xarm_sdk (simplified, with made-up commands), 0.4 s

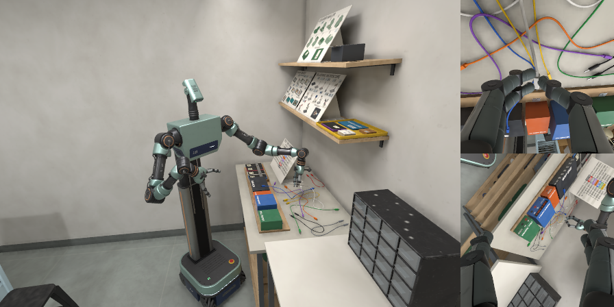R 364 -128 1166, 1 71 -71, -23 69 69, 126, tips 0 -75 146, 12 74 147, -12 74 147. L 509 498 945, -4 -21 -98, 74 -67 11, 3, tips 0 9 145, 12 -10 147, -12 -11 146. Base. Camera 1375 -833 1800, -72 60 -35, 66 74 -8
right.set_servo_cartesian([364.1, -128.2, 1166.0, 135.7, 9.6, -171.1])
right.set_gripper_position(850)
right.move_thumb(0.0, -74.9, 145.6)
right.move_index(11.5, 73.7, 146.7)
right.move_middle(-11.5, 73.7, 146.7)
left.set_servo_cartesian([509.1, 498.1, 945.1, 173.7, 10.5, 46.6])
left.set_gripper_position(19)
left.move_thumb(0.0, 9.3, 145.2)
left.move_index(11.5, -10.2, 146.5)
left.move_middle(-11.5, -10.9, 146.3)
base.move(0.0, 0.0, 0.0)

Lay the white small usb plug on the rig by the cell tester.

right.set_servo_cartesian([364.0, -128.0, 1166.1, 135.7, 9.6, -171.1])
left.set_servo_cartesian([542.0, 441.3, 961.6, 175.9, 12.0, 57.4])
left.set_gripper_position(0)
left.move_thumb(0.0, 2.9, 142.7)
left.move_index(11.5, -4.3, 144.5)
left.move_middle(-11.5, -5.8, 144.3)
base.move(0.1, 0.0, 0.0)
